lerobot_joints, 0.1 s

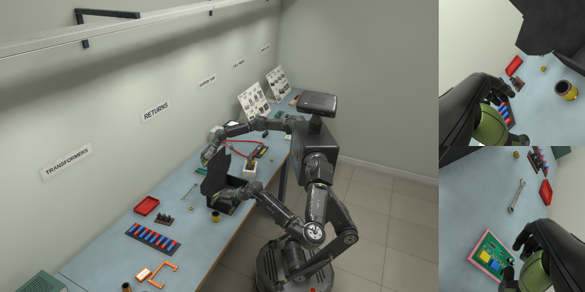R joints 59 51 -64 83 75 -50 -43, 591 -278 66, 29 -23 -93, 48 88 -7, 16, tips 17 25 106, 17 68 108, 6 43 74, -10 40 66, -21 39 60. L joints 28 64 -21 124 60 -60 4, 477 261 191, 30 2 -95, -77 59 -23, 64, tips 15 -7 125, 21 -86 126, 4 -86 125, -12 -87 122, -28 -89 109. Torso joints 443. Base. Camera 464 1344 1185, 2 -86 -52, -100 -2 -1
{"right_j1.pos": 58.6, "right_j2.pos": 50.5, "right_j3.pos": -64.1, "right_j4.pos": 82.7, "right_j5.pos": 75.4, "right_j6.pos": -50.0, "right_j7.pos": -42.8, "right_grip.pos": 16, "right_thumb_x.pos": 17.2, "right_thumb_y.pos": 25.2, "right_thumb_z.pos": 106.2, "right_index_x.pos": 17.1, "right_index_y.pos": 68.0, "right_index_z.pos": 107.9, "right_middle_x.pos": 6.3, "right_middle_y.pos": 43.4, "right_middle_z.pos": 74.3, "right_ring_x.pos": -9.7, "right_ring_y.pos": 40.2, "right_ring_z.pos": 66.3, "right_little_x.pos": -21.3, "right_little_y.pos": 38.9, "right_little_z.pos": 59.7, "left_j1.pos": 28.0, "left_j2.pos": 64.2, "left_j3.pos": -21.3, "left_j4.pos": 123.8, "left_j5.pos": 60.3, "left_j6.pos": -60.0, "left_j7.pos": 3.9, "left_grip.pos": 67, "left_thumb_x.pos": 14.5, "left_thumb_y.pos": -7.4, "left_thumb_z.pos": 124.8, "left_index_x.pos": 21.0, "left_index_y.pos": -86.2, "left_index_z.pos": 125.8, "left_middle_x.pos": 4.1, "left_middle_y.pos": -86.4, "left_middle_z.pos": 125.3, "left_ring_x.pos": -12.4, "left_ring_y.pos": -87.0, "left_ring_z.pos": 121.6, "left_little_x.pos": -27.9, "left_little_y.pos": -88.8, "left_little_z.pos": 109.0, "t1.pos": 443.0, "forward.pos": 0.0, "left.pos": 0.0, "turn_left.pos": 0.0}

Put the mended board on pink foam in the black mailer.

{"right_j1.pos": 56.6, "right_j2.pos": 47.4, "right_j3.pos": -64.2, "right_j4.pos": 76.5, "right_j5.pos": 76.3, "right_j6.pos": -46.9, "right_j7.pos": -47.7, "right_grip.pos": 16, "right_thumb_x.pos": 17.6, "right_thumb_y.pos": 25.7, "right_thumb_z.pos": 106.2, "right_index_x.pos": 16.9, "right_index_y.pos": 68.1, "right_index_z.pos": 107.9, "right_middle_x.pos": 6.0, "right_middle_y.pos": 43.5, "right_middle_z.pos": 74.8, "right_ring_x.pos": -9.7, "right_ring_y.pos": 39.8, "right_ring_z.pos": 65.7, "right_little_x.pos": -21.0, "right_little_y.pos": 38.8, "right_little_z.pos": 59.1, "left_j1.pos": 28.0, "left_j2.pos": 64.3, "left_j3.pos": -21.3, "left_j4.pos": 123.8, "left_j5.pos": 60.3, "left_j6.pos": -60.0, "left_j7.pos": 3.9, "left_grip.pos": 67, "left_thumb_x.pos": 14.6, "left_thumb_y.pos": -7.2, "left_thumb_z.pos": 124.8, "left_index_x.pos": 21.0, "left_index_y.pos": -86.4, "left_index_z.pos": 125.8, "left_middle_x.pos": 4.1, "left_middle_y.pos": -86.6, "left_middle_z.pos": 125.4, "left_ring_x.pos": -12.5, "left_ring_y.pos": -86.8, "left_ring_z.pos": 121.6, "left_little_x.pos": -27.9, "left_little_y.pos": -88.9, "left_little_z.pos": 109.0, "t1.pos": 443.0, "forward.pos": -0.1, "left.pos": 0.1, "turn_left.pos": 0.0}
